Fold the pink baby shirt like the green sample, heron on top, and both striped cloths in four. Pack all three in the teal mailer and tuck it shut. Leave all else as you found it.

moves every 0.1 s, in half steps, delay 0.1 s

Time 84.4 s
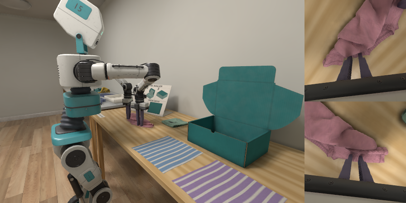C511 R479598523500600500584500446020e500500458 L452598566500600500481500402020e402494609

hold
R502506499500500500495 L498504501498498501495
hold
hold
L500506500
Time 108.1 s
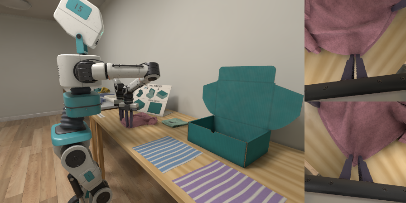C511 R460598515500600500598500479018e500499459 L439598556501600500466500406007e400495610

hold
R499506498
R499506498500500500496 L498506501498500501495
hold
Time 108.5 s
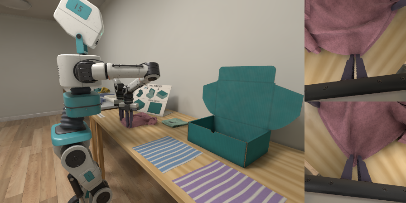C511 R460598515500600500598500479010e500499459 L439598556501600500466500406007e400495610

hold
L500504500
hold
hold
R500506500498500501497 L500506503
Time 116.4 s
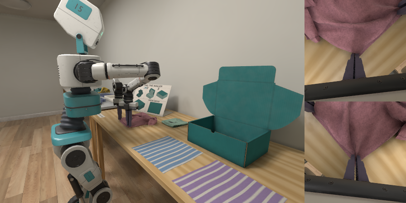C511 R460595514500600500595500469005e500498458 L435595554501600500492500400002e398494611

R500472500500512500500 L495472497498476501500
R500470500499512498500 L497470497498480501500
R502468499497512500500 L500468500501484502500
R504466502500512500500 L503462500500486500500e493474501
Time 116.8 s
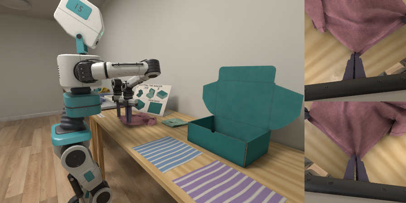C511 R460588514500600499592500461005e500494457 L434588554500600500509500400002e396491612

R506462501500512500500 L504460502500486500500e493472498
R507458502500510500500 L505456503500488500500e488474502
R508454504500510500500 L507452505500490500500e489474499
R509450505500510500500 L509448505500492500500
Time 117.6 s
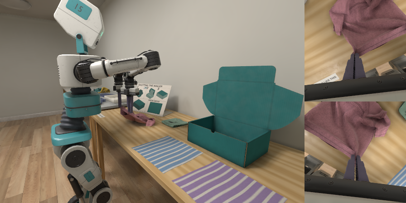C511 R463570515500600500585500448005e500485452 L437569555500600500523500403002e392480612

hold
hold
hold
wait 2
R505492503 L504494502
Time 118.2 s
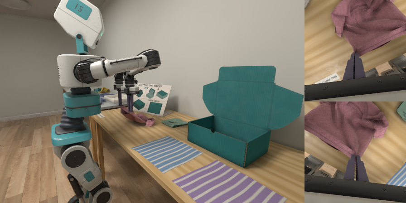C511 R463569515500600500585500447005e500485452 L437568555500600500522500403002e392480612

R511482507 L509484505
R519468510 L517468512
R525454515e495474497 L524456517
R528448518 L527450517
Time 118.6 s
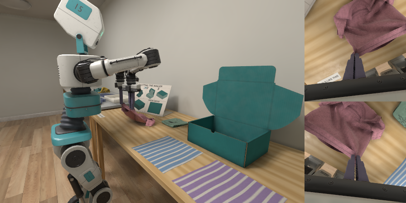C511 R467562518499600500585500447005e499481451 L441561558500600500522500403002e391478611

R527448517 L527450517
R527448517500502500500 L525450515
R525448515 L525450515500498500500
R524448517 L525448515
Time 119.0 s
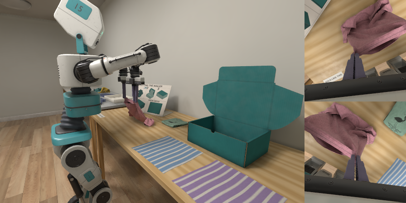C511 R473551521499600500585500447005e498477451 L447550561500600500523500403002e390474610

R524448517 L524448514
R523446515 L523448515
R521446514 L523448515e501476489
R521446514 L521446514
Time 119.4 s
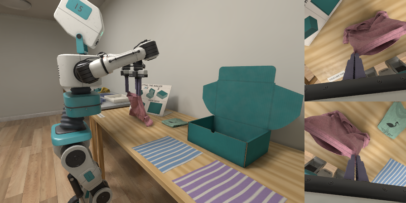C511 R478539525499600500585500447005e497473452 L452538564500600500523500403002e391470608

R521446514 L520446512
R520444512 L520446512
R520444512 L519446513
R517446512 L517444512
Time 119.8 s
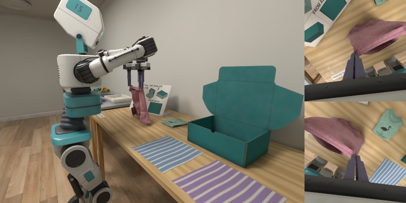C511 R483526527499600500585500447005e494468454 L457526567500600500523500403002e392466605

R517444512 L517444512
R519444510 L519444510
R516444510 L517444512
R516442510e480472514 L516442510
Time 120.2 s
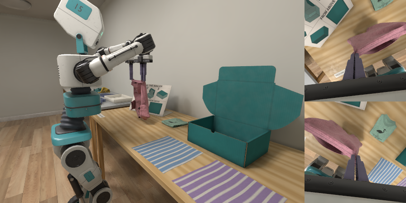C511 R487514530499600500585500447005e492464457 L461513569500600500523500403002e394461602

R515444509 L515444509
R509458505 L511458507
R505476503e487482506 L505476503
R504490502 L501490502
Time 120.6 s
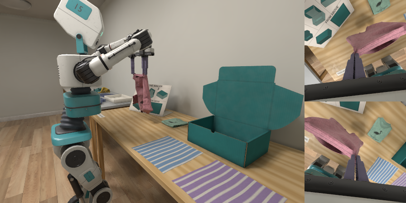C511 R489504531499600500585500447005e488459459 L463504571500600500523500403002e396458598

hold
hold
hold
hold
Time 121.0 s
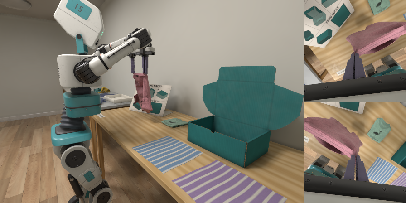C511 R489504531499600500585500447005e488458459 L463504571500600500523500403002e396458598

hold
hold
hold
hold
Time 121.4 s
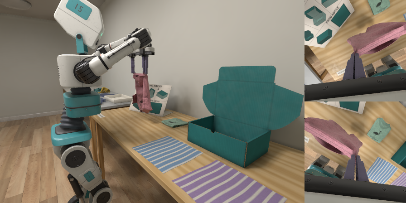C511 R489504531499600500585500447005e488458459 L463504571500600500523500403002e396458598

hold
hold
hold
R500498500
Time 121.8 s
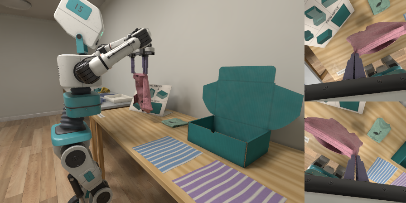C511 R489504531499600500585500447005e488458459 L463504571500600500523500403002e396458598

hold
hold
hold
hold
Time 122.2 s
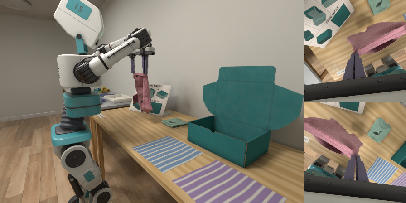C511 R489504531499600500585500447005e488458459 L463504571500600500523500403002e396458598

hold
hold
hold
hold
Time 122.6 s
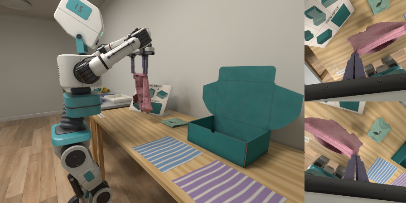C511 R489504531499600500585500447005e488458459 L463504571500600500523500403002e396458598

hold
hold
hold
hold
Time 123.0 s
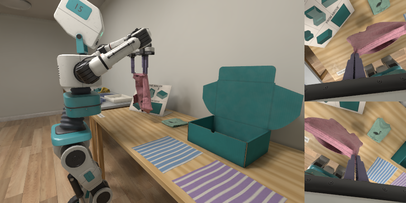C511 R489504531499600500585500447005e488458459 L463504571500600500523500403002e396458598

hold
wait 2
R501500502 L504500502
R510502510 L512500508500498500500
R524504519 L522504518500496500500
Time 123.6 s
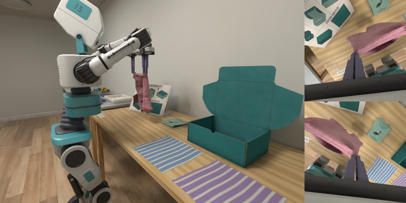C511 R490504532500600500585500447005e487459460 L464504571500600500524500403002e397458598

R539510532 L539510532500492500500
R547516539 L551518541500488500500e529506484
R538524531 L541526531e521508491
R520532518 L521532516502496499500
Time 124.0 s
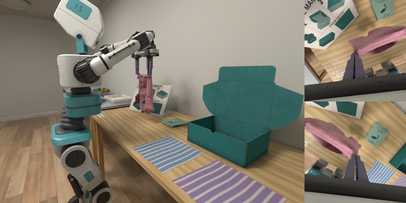C511 R499508539499600499585501447005e486462468 L473507578499600499530499404002e403460595

R500542503502498499500 L498542501
R487554490 L485554491
R479560484 L477562485
R475562482 L475562482
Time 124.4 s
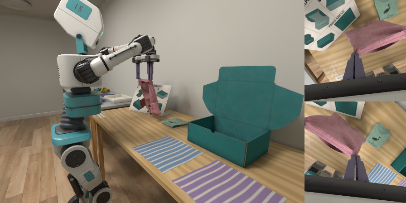C511 R497517538499600500585500447005e489465466 L472517578500600500531500405002e402463598

R474560480 L472558482
R471554480 L471554480
R468550480 L469550478
R467548478 L467548478
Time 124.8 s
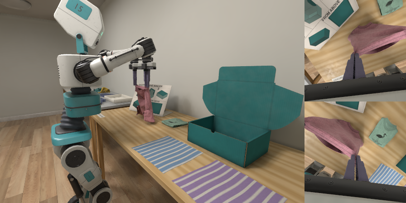C511 R490531533500600500585500447005e494470459 L465531573500600500531500405002e397468605

R467548475 L465548477
R464546475 L464546475
R463546474e506506485 L461546475
R463546474 L461546475
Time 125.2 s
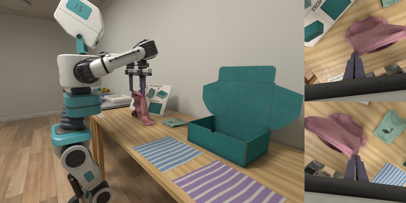C511 R482542528500600500585500447005e496473454 L456542568500600500530500405002e393472608

R461546475 L461546475e485506510
R461546475 L463546474
R464546475 L464546475
R464548475 L464548475
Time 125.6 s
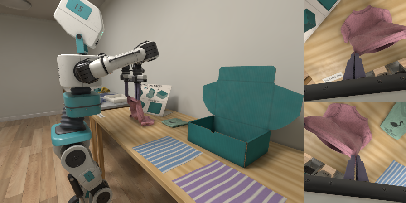C511 R475551523500600500585500447005e497475452 L449551563500600500531500405002e391473609

R465548477 L465548477
R465548477 L465550477
R468550477 L467550478
R468550477 L467550478
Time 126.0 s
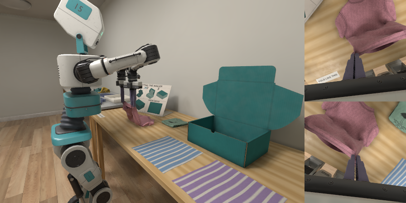C511 R466564518500600500585500447005e499480452 L440563557500600500531500405002e391478611

R468550477 L467548478
R467550478 L467550478
R467550478 L468550477
R465548477 L467550475e516516497
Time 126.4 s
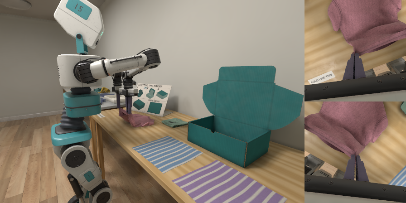C511 R459575513500600500585500447005e500485454 L433575552500600500531500405002e393483612

R465548477e498518520 L465548477
R465548477 L465546477
R465548477 L465548477
R464548475 L465548477
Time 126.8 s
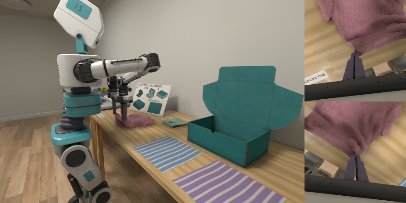C511 R451586508499600500585500447005e500490458 L425585547500600500530500405002e398488610

R464546475 L464546475
R465544477 L465544477
R475532482 L473532483
R484520490 L484518490
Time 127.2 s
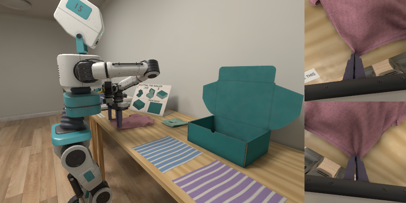C511 R444594503499600500585500447005e499496461 L418594543500600500530500405002e401495609

R493508495 L493508495
R499502498
L500500500
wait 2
R500504500 L500504500
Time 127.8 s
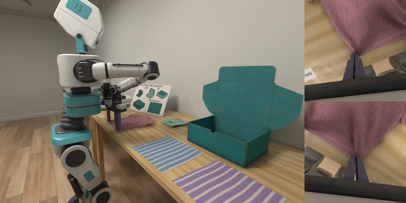C511 R443596502499600500585500447005e499498462 L417596542500600500531500405002e402498609

R500508500 L498508501
R500508500 L498510501
R500508500 L500510500
L500506500
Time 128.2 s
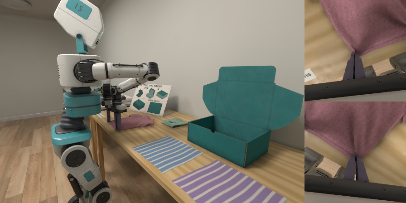C511 R443598502499600500585500447005e499500463 L417598542500600500531500405002e402499609

hold
R500502500
hold
L500500500500500500510
R502502499 L500500503500500500505
R503502497500500500509 L498500504500500500509
R506502495 L498502504
